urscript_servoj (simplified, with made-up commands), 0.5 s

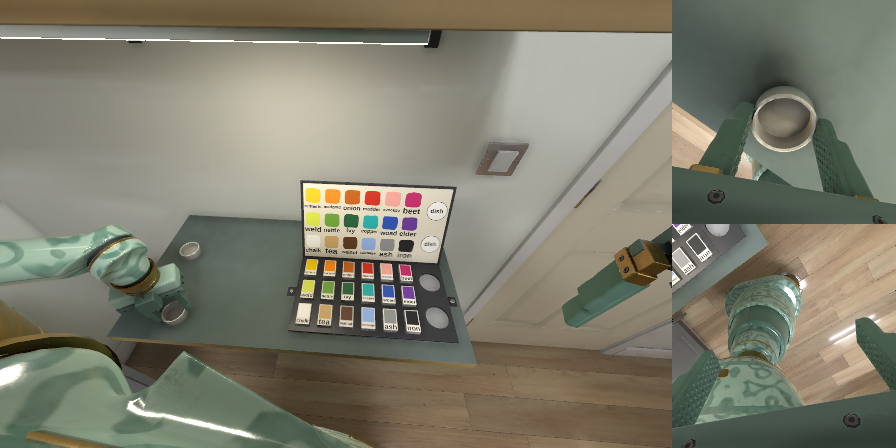R joints 108 49 -72 132 -111 131 -140, 294 -186 346, 0 0 -100, 0 -100 0, 110. L joints 88 108 -124 126 -133 68 -124, 194 470 27, 0 0 -100, 77 -64 0, 49. Torso joints 427. Base. Head 24 46. Camera 112 33 565, 63 28 -72, 41 -91 0
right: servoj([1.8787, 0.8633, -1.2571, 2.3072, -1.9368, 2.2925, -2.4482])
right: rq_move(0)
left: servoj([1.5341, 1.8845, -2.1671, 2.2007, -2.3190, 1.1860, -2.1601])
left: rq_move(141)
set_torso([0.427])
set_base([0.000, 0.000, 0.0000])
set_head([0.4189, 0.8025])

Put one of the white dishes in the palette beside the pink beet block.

left: servoj([1.5212, 1.9124, -2.1055, 2.2277, -2.3056, 1.2387, -2.1979])
left: rq_move(164)
set_base([0.000, 0.000, -0.0003])
set_head([0.4167, 0.8017])
